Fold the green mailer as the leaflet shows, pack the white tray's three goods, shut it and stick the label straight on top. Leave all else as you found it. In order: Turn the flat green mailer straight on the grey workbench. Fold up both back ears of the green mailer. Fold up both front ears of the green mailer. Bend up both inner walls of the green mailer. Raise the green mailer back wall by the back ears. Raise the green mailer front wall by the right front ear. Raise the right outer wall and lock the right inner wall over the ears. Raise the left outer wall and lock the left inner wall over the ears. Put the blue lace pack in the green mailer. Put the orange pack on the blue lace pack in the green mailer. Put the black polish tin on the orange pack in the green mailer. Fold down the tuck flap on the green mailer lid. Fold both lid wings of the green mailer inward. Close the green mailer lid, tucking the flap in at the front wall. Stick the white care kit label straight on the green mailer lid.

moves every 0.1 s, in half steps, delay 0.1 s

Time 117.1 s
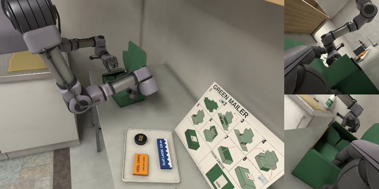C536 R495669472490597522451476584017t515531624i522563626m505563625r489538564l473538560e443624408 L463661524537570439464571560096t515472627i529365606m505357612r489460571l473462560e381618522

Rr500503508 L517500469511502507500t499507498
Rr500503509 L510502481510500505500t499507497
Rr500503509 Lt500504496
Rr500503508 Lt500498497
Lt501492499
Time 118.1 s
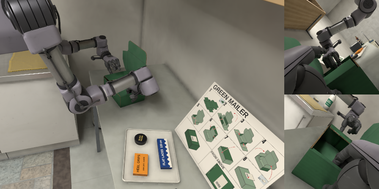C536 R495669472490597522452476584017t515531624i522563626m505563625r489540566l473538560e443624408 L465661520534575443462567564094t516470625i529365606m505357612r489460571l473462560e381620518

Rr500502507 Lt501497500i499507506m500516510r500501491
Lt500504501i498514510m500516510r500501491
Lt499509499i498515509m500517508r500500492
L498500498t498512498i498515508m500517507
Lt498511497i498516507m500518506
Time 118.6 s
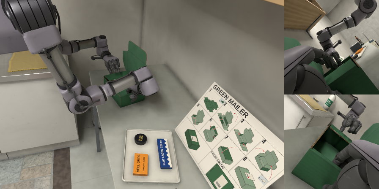C536 R495669472490597522452476584017t515531624i522563626m505563625r489540566l473538560e443624408 L466661520534574443462567564080t515478626i527385619m505382625r489462559l473464555e381620518

Lt499505496i498516506m500518504
Rr500501507 Lt501495497i498517504m500514502
Lt502483498i499512502m500510500
Lt502482500i499509501m500508499
Lt501488502i499508500m500507499
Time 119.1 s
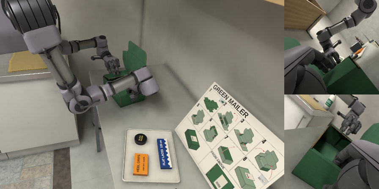C536 R495669472490597522452476584017t515531624i522563626m505563625r489540566l473538560e443624408 L465661520534574443462567564053t515473623i525407626m505404629r489462559l473464555e381620518

Lt502489502i499507500m500506499
Rr500501506 Lm500506498
L498502498502500502500t501492501m500505498
L501502494511500507500t501495500m500504498
L503504490523500514500t500499498
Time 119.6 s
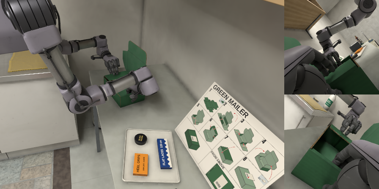C536 R495669472490597522452476584017t515531624i522563626m505563625r489539565l473538560e443624408 L465661520533577446461564567040t516469626i524414626m505413626r489462559l473464555e381620518

Rr500502507 L503506488530500519500t499510498
L503506488530500519500t498511498
L503508492532500519500t498512498
L501510494532500519500t499507498
L501512494532500519500t500500498
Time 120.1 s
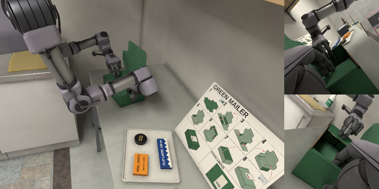C536 R495669472490597522451476584017t515531624i522563626m505563625r489540566l473538560e443624408 L466663519519593469453536580053t514482623i524414626m505414625r489462559l473464555e384623507

L501514494530500519500t502487498
L500516496525500516500t504475497
L500518496517500512500t504475497i500501499
L498514498509500507500i500502499
Li500503499m500501500
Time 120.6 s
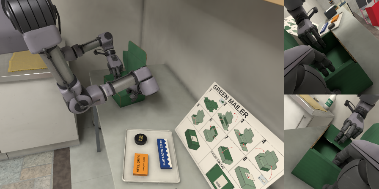C536 R495669472490597522451476584017t515531624i522563626m505563625r489539565l473538560e443624408 L466667519507599488449514585038t516467622i524414625m505414625r489462559l473464555e391623498

Rr500502508
Lm500502500
Li500501501
Lt503484498i499509501m500507500
Lt504478496i499508502m500511501
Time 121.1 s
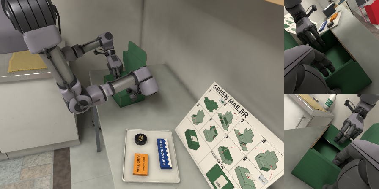C536 R495669472490597522452476584017t515531624i522563626m505563625r489539565l473538560e443624408 L466667519507599489449513585035t517466623i524417626m505416626r489462559l473464555e391623498

Li499516498m500515498
Li499516497m500516495
Li499516496m500516494
Li499516495m500515493
Li499515495m500514493
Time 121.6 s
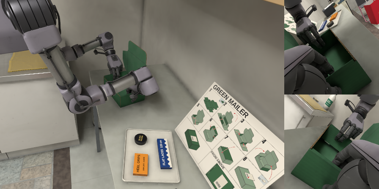C536 R495669473490597522452476584017t515531624i522563626m505563625r489539565l473538560e443624407 L466666520507599489449513585014t517465625i522436623m505436621r489462559l473464555e391623498

Lt503480493i499515494m500514492
Rr500503509 Li499515494m500514492
hold
hold
Rr500502508
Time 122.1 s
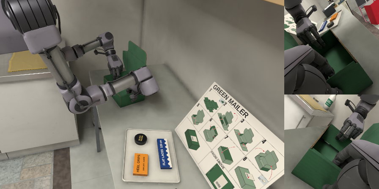C536 R495669472490597522452476584017t515531624i522563626m505563625r489540566l473538560e443624408 L467666519507599489449513585012t517469626i522442622m505441619r489462559l473464555e391623497

hold
L496510496496500498500t498491497i501491503m500491506r500498507l500498505
L494512501489500493500t499483495i500494503m500494505r500497506l500498503
L491514505483500490500t500477492i500499501m500498503r500497501l500498500
L493514505487500493500t502477492i499508498m500507498r500500497
L498514500t502480494m500508497r500500497l500500498
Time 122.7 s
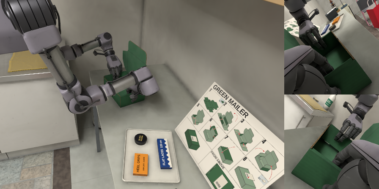C536 R495669472490597522452476584017t515531624i522563626m505563625r489540566l473538560e443624407 L466667520511598482450521584014t516464624i522435624m505435624r489459562l473462556e388623502

L498516496t502482494r500500497l500500498
L496518496l500500498
L496520496t501479493i500506499m500504499r500499497l500499498
L496522496
L496526496r500499498l500499498
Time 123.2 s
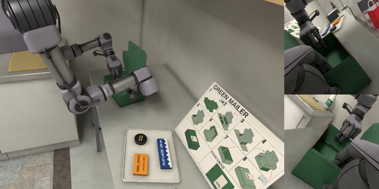C536 R495669472490597522452476584017t515531624i522563626m505563625r489540566l473538560e443624407 L466668520512598482451521584013t516463625i522435625m505435624r488458558l473461553e388623502

L497528494
Rr500501508 L495530493
L495530493t501480492r500500499l500499499
L495532493
Rr500502507 L493534493
L493534493
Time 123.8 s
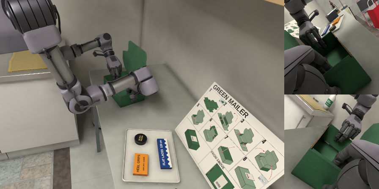C536 R495669472490597522452476584017t515531624i522563626m505563625r489539566l473538560e443624407 L466668520513598483451521585014t516464624i522435625m505435624r488456556l472460551e387623501

L493536493
L493538493
L493540493
hold
L491540493493498505500
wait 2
L493530493t501477492i499507498m500506499
L494520495491498505500t501477491m500506498
L496512496486498501500i499508498
